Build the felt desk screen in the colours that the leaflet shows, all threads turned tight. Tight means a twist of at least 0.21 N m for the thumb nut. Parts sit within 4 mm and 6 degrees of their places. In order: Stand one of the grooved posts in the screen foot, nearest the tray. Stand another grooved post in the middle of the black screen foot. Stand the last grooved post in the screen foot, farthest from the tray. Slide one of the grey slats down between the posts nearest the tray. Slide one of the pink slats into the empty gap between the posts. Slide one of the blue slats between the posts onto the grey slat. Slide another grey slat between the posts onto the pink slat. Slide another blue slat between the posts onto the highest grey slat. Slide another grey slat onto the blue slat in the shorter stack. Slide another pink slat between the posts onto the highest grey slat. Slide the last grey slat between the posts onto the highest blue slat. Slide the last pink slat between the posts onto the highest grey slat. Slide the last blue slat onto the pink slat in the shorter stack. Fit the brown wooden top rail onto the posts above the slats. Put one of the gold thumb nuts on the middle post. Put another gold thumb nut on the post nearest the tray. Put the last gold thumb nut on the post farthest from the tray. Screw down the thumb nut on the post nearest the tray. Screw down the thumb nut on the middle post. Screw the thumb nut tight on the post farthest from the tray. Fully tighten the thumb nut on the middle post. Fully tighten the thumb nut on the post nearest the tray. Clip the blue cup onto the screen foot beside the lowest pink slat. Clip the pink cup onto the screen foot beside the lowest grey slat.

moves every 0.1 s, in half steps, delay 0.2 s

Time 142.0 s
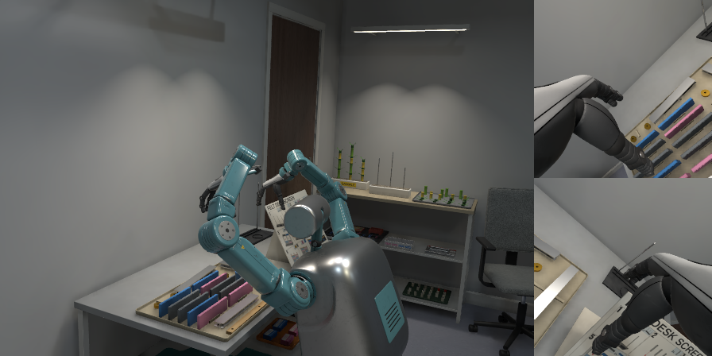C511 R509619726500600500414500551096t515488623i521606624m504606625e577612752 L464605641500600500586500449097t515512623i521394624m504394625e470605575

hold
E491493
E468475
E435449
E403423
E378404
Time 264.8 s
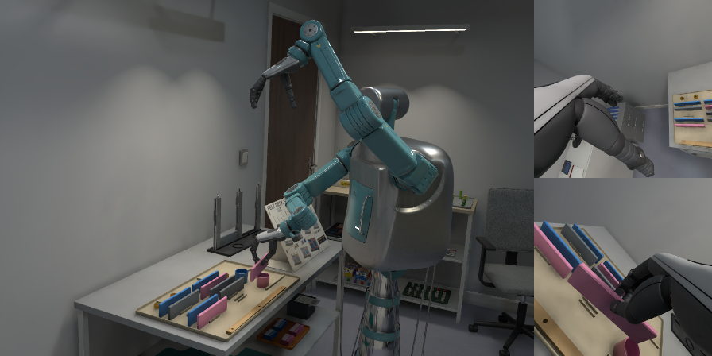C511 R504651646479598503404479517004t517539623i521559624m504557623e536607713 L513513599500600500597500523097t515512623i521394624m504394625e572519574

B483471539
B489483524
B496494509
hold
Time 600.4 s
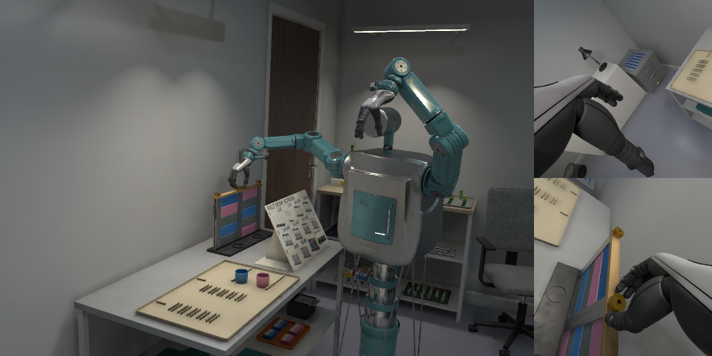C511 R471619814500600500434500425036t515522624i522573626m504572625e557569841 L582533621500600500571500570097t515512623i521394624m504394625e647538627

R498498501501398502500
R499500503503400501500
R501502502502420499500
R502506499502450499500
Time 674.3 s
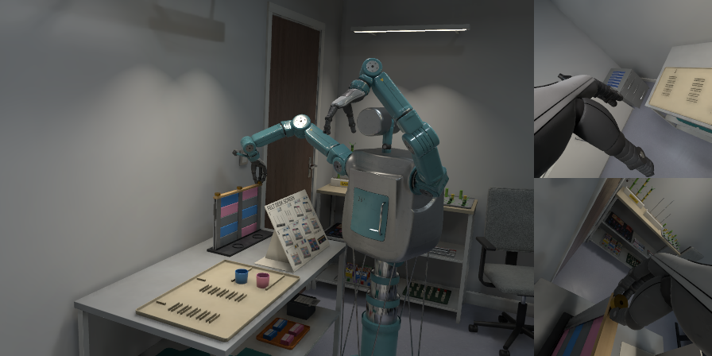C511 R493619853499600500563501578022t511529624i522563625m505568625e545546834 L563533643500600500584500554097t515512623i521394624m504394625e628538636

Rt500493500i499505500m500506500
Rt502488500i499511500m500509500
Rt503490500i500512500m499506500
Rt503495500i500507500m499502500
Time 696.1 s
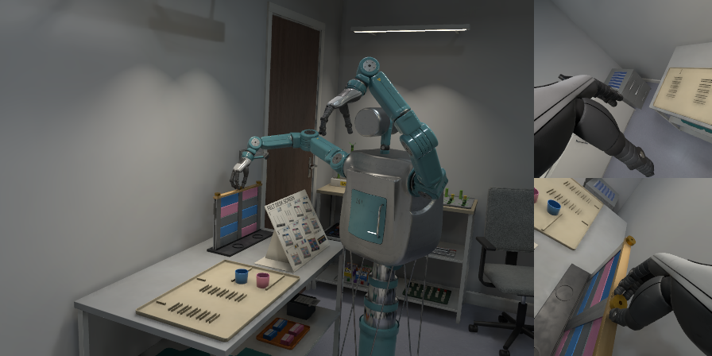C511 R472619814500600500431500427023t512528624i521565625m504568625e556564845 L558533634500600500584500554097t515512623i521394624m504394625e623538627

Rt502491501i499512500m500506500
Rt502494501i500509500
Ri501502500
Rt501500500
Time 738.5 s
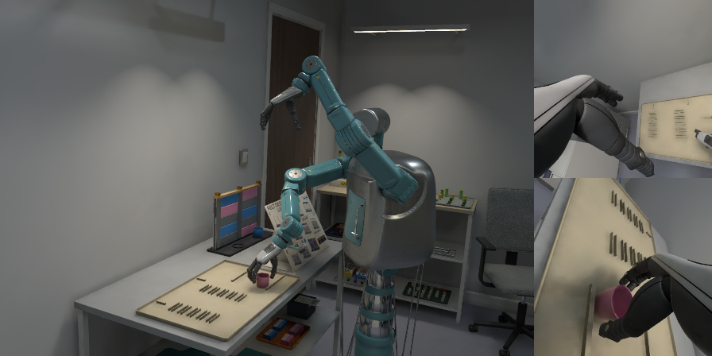C511 R503679678489598518414500448067t515506625i521588625m504588625e534599748 L513533655500600500599500515097t515512623i521394624m504394625e570538621

Rt501511500i502492500m500493499
Rt501511500m500493499
Rt501511499i500493499m500493498
Rt500511499i500493499m500493498
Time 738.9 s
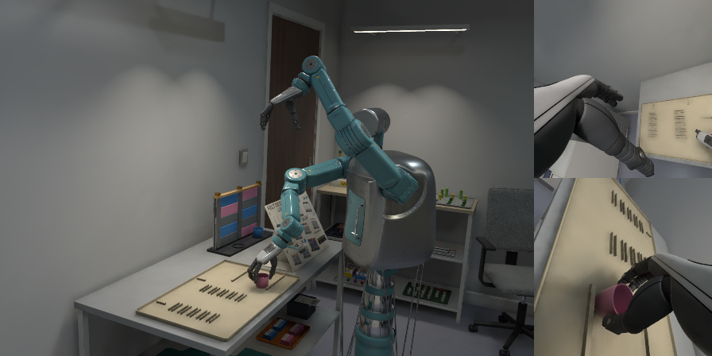C511 R503679678489598518414500448045t516519625i523579625m503579625e534599748 L513533655500600500599500515097t515512623i521394624m504394625e570538621

Rt499512499
Rt498512498
hold
Rt499512498
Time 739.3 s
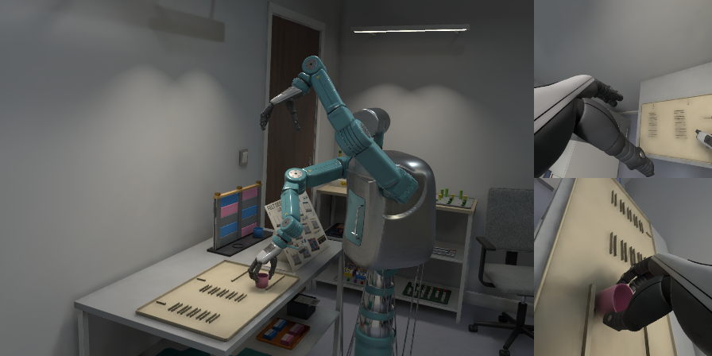C511 R503679678489598518414500448043t516520626i524577625m503578624e534598748 L513533655500600500599500515097t515512623i521394624m504394625e570538621

Rt500512498
hold
R500488500e497504508
R501470502e494504519
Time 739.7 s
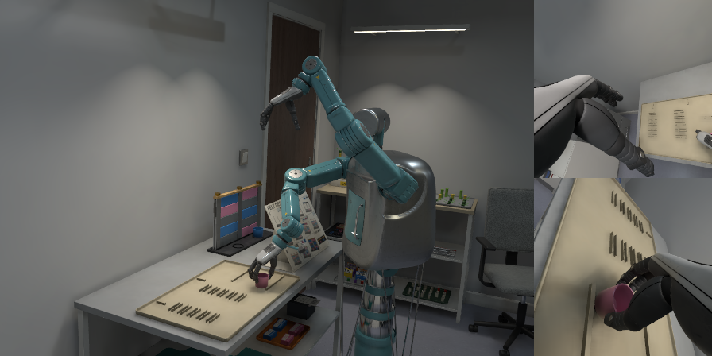C511 R503679678489598518414500448042t515520625i524577625m503578624e534599748 L513533655500600500599500515097t515512623i521394624m504394625e570538621

R497444504e490504530
R488424511500498500500e487498540
R471418530500496500500e480476553
R454420548500496500500e477460561
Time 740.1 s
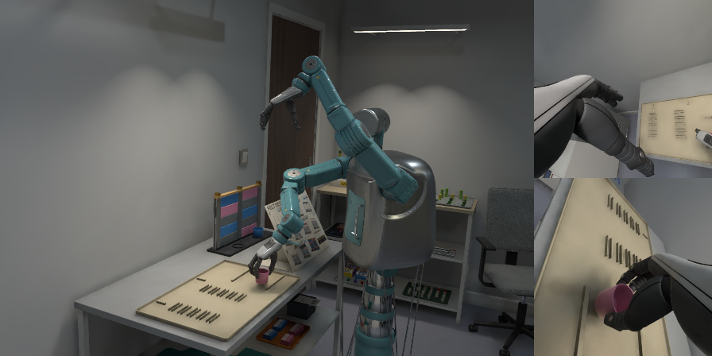C511 R503670679489598518414500448042t515520625i524577625m503578624e532599754 L513533655500600500599500515097t515512623i521394624m504394625e570538621

R443428560500494500500e480456566
R439438566502492499500
R437442570502492499500
R439442571500494500500
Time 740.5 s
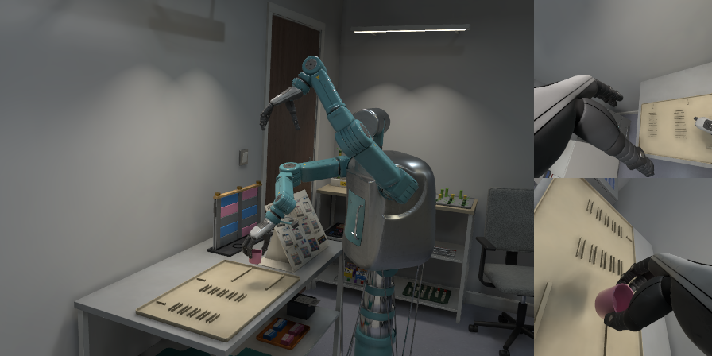C511 R493654689488598517417499445042t515520625i524577625m503578624e528590768 L513533655500600500599500515097t515512623i521394624m504394625e570538621

R442444576500494500500
R447448581499492498500e503466572
R455452588500492500500
R462456593500492500500
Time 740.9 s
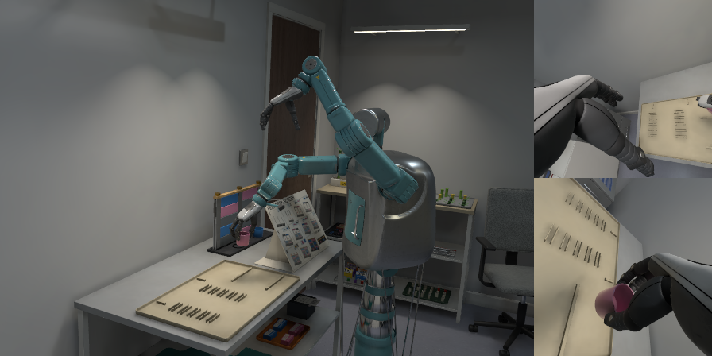C511 R480642705487598517420500440042t515520625i524577625m503578624e528584783 L513533655500600500599500515097t515512623i521394624m504394625e570538621

R469464598500492500500
R478468603500492500500
R489476606500490500500e531486585
R494480608500490500500e538488584
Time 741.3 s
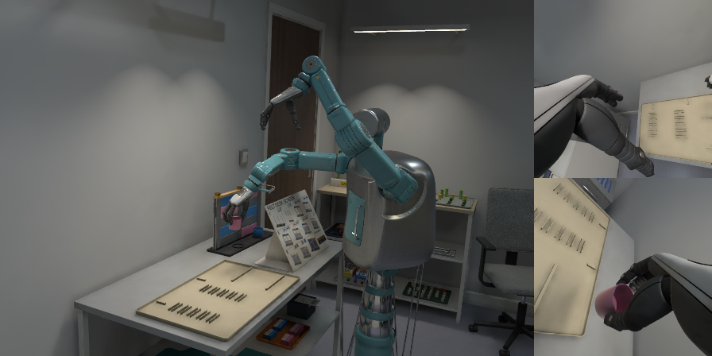C511 R472633728486598516424500435042t515520625i524577625m503578624e531580800 L513533655500600500599500515097t515512623i521394624m504394625e570538621

R499484610502492499500e542494580
R504488610501492497500e548498577
R506488609499492498500
R506488609500492500500
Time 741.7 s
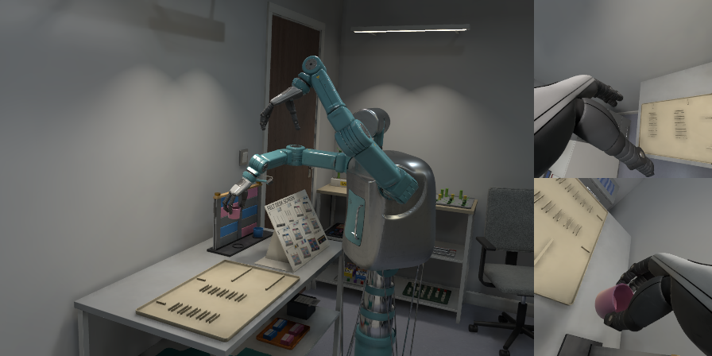C511 R472629751485598515429500430042t515520625i524577625m503578624e541579818 L513533655500600500599500515097t515512623i521394624m504394625e570538621

R506492609502492499500
R505496607502492499500
R505516594500492500500
R503540577500494500500
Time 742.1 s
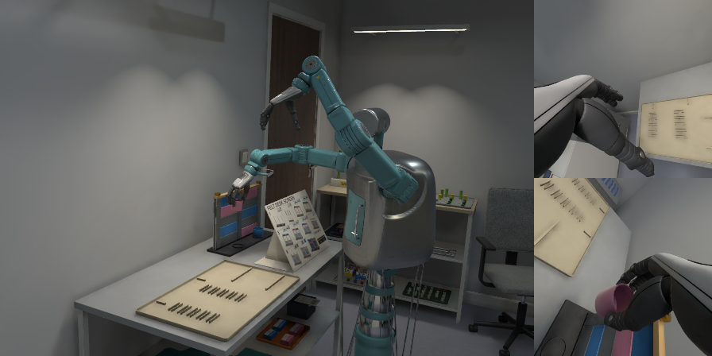C511 R473627772485598514433500426042t515520625i524577625m503578624e552580831 L513533655500600500599500515097t515512623i521394624m504394625e570538621

R502564548
R500580522500498500500e507518505
R501590506
R500590500
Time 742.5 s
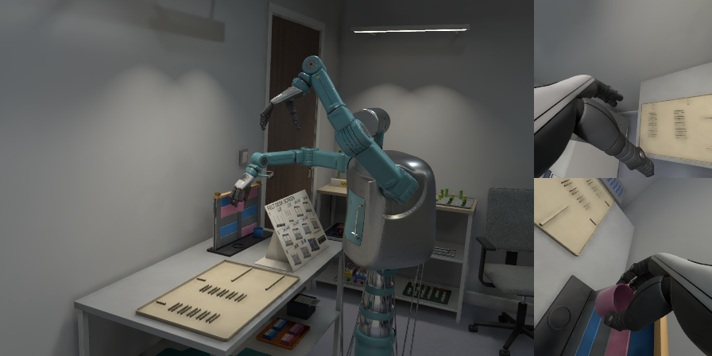C511 R473640786484598513436500424042t515520625i524577625m503578624e556584835 L513533655500600500599500515097t515512623i521394624m504394625e570538621

R500590500
R500590500
R500588500
R500580500
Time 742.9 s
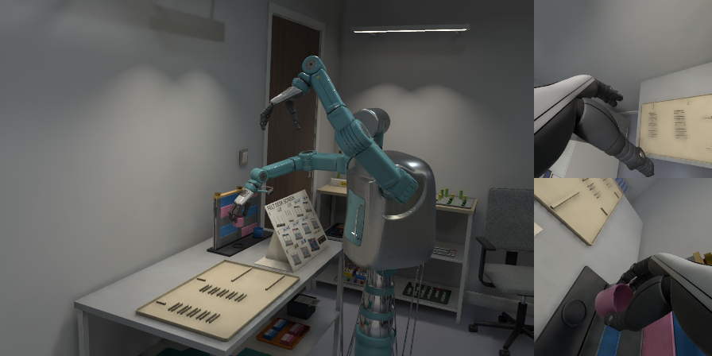C511 R473659786484598513436500423042t515520625i524577625m503578624e555591833 L513533655500600500599500515097t515512623i521394624m504394625e570538621

R500562500
R500540500e490510489
R502520499
hold
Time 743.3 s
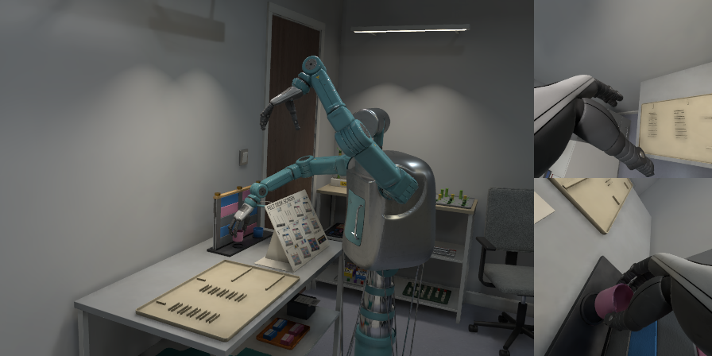C511 R473672786484598513436500423042t515520625i524577625m503578624e552596830 L513533655500600500599500515097t515512623i521394624m504394625e570538621

hold
hold
R501504502501500497500
R502510504500500496500
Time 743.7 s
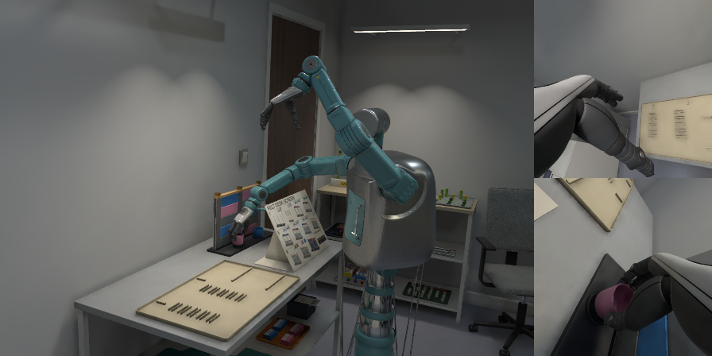C511 R473673786484598513436500423042t515520625i524577625m503578624e552596830 L513533655500600500599500515097t515512623i521394624m504394625e570538621

R504512503500500496500
R502512504
R501510502
R500510500
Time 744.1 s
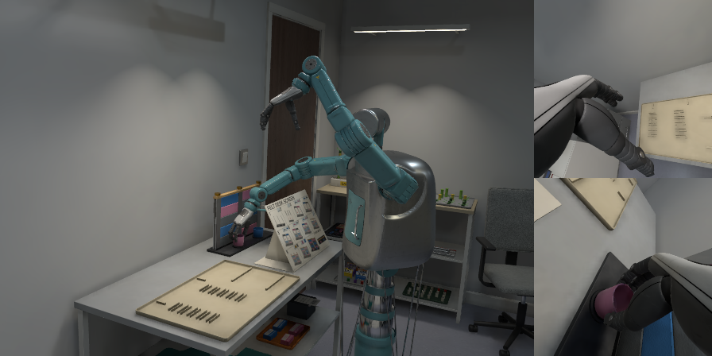C511 R474676787487598513436502423042t515520625i524577625m503578624e552597829 L513533655500600500599500515097t515512623i521394624m504394625e570538621

hold
hold
hold
Rt500506499i500497499m500497499
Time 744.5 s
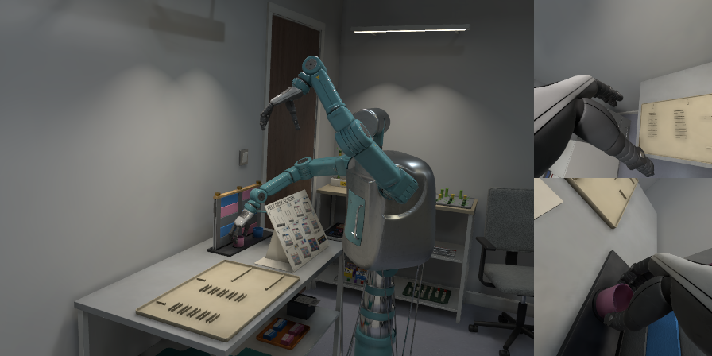C511 R474677787486598513436502423042t515520625i524577625m503578624e552597829 L513533655500600500599500515097t515512623i521394624m504394625e570538621

R500500500499500498500t500501500i500499500m500499500
Rt500499500i500501500m500501500
Rt500499500i500502500m500502500
Rt500498500i500503500m500503500
Rt500497500i500503500m500503500
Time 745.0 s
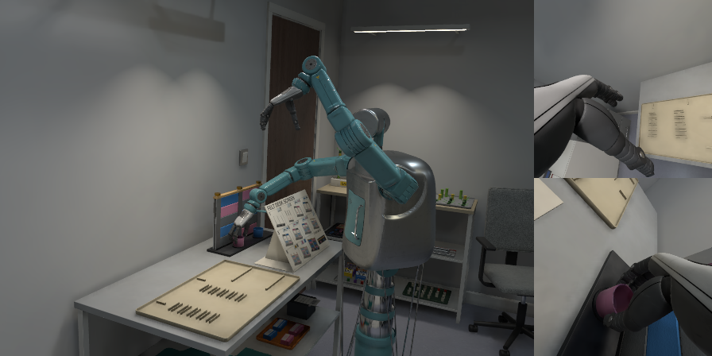C511 R474677787487598513436502423046t515518625i524578625m503579624e551597829 L513533655500600500599500515097t515512623i521394624m504394625e570538621

Rt500489499i499508500m500508500
Rt500487499i498511500m501512501
Rt500490499i498508500m501509501
Ri498502500m501503500
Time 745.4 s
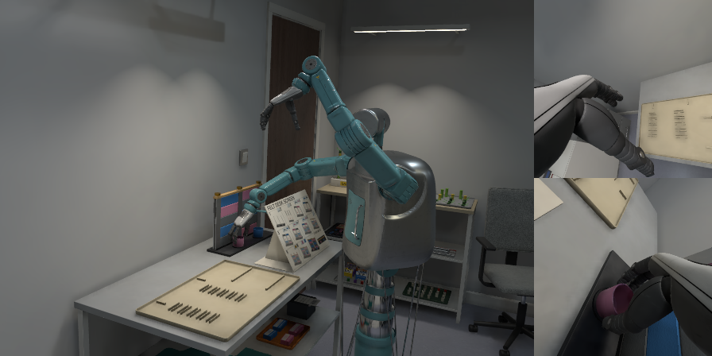C511 R474677787487598513436502423062t515510625i523586625m503587625e551597829 L513533655500600500599500515097t515512623i521394624m504394625e570538621

Rm500498500
Rm500497500
R500494500
R500480500
R500458500
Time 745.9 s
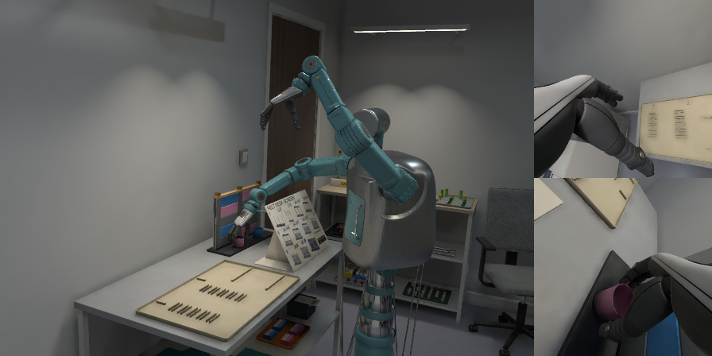C511 R474676787487598513436502423069t515505624i522588625m504589625e552597829 L513533655500600500599500515097t515512623i521394624m504394625e570538621

R500434500
R500414500
R500400500
R500394500
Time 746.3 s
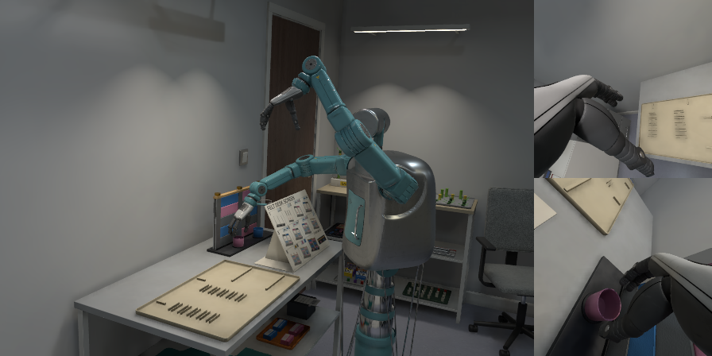C511 R474664787487598513436502423068t515505624i522588625m504588625e554592832 L513533655500600500599500515097t515512623i521394624m504394625e570538621

R500392500e511458512
R501392502
R506392504
R516396510
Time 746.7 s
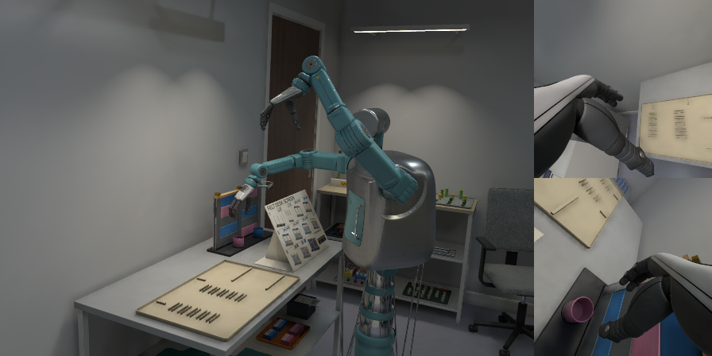C511 R474641787487598513436502423068t515505624i522588625m504588625e556584835 L513533655500600500599500515097t515512623i521394624m504394625e570538621

R525400519
R538404526
R547410532
R557418538
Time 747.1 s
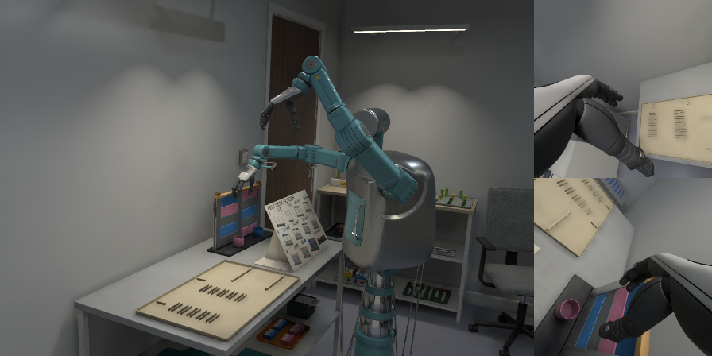C511 R481616791487598513436502423068t515505624i522588625m504588625e561579838 L513533655500600500599500515097t515512623i521394624m504394625e570538621

R564428544
R564436544
R561444541
R550456533
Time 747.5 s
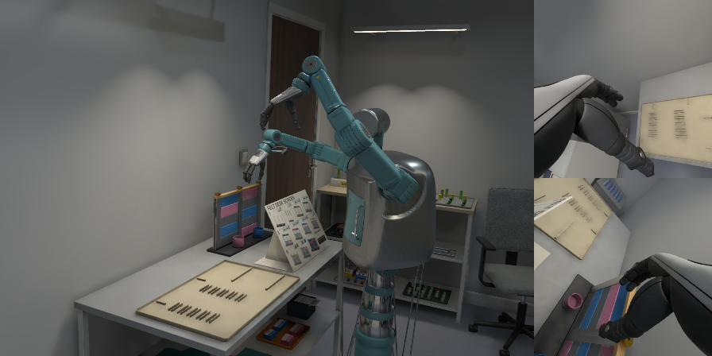C511 R493603799487598513436501424068t515505624i522588625m504588625e572577844 L513533655500600500599500515097t515512623i521394624m504394625e570538621

R534470523
R518482513
R507494505
hold
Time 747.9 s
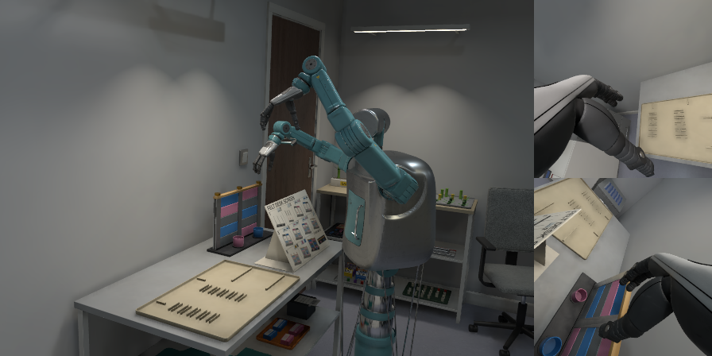C511 R501595805487598513436502423068t515505624i522588625m504588625e578577847 L513533655500600500599500515097t515512623i521394624m504394625e570538621

R500500500
hold
hold
hold
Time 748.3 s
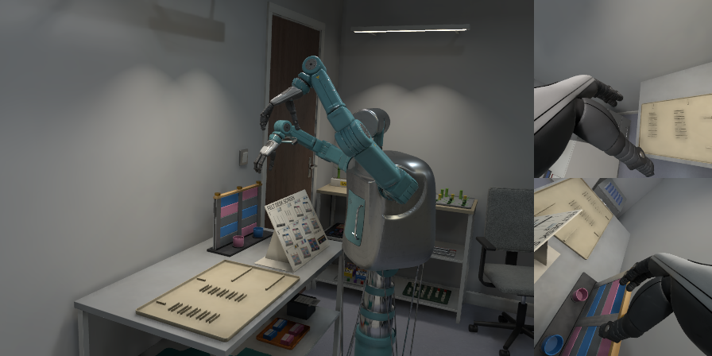C511 R501596805487598513436502423068t515505624i522588625m504588625e578577847 L513533655500600500599500515097t515512623i521394624m504394625e570538621

hold
hold
hold
hold
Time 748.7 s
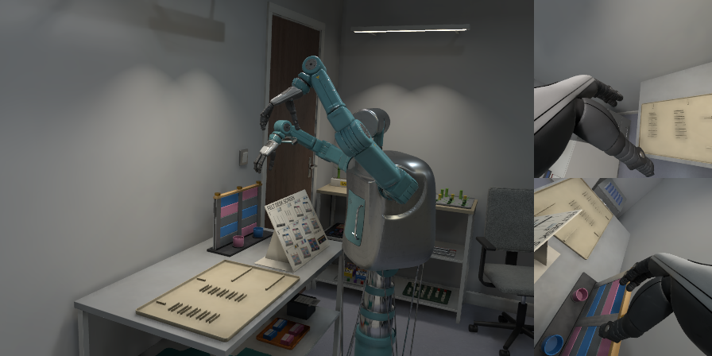C511 R501595805487598513436502423068t515505624i522588625m504588625e578577847 L513533655500600500599500515097t515512623i521394624m504394625e570538621

done
